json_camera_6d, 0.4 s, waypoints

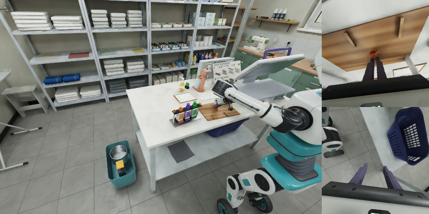R 1087 236 1192, -19 53 83, 19 -81 56, 60. L 496 -3 1215, -14 31 94, -98 10 -18, 9. Base. Camera 1610, 3 -79 -61
{"right": {"position": [1.087, 0.236, 1.192], "rotation": [-0.964, -0.261, -0.052, 0.188, -0.808, 0.558], "gripper": 0.060}, "left": {"position": [0.496, -0.003, 1.215], "rotation": [0.146, 0.947, -0.287, -0.980, 0.098, -0.175], "gripper": 0.009}, "base": [0.000, 0.000, 0.000]}

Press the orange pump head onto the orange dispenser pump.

{"right": {"position": [1.087, 0.236, 1.192], "rotation": [-0.964, -0.261, -0.052, 0.188, -0.808, 0.558], "gripper": 0.060}, "left": {"position": [0.496, -0.009, 1.208], "rotation": [0.146, 0.947, -0.287, -0.980, 0.098, -0.176], "gripper": 0.010}, "base": [0.000, 0.000, 0.000]}
